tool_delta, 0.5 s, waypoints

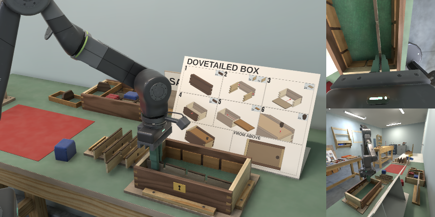R -31 598 934, 1 100 -1, -45 0 -89, 5. Base. Camera 1504, -1 42 91, 100 2 0

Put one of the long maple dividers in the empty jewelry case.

R500500519500499499495 B500500500
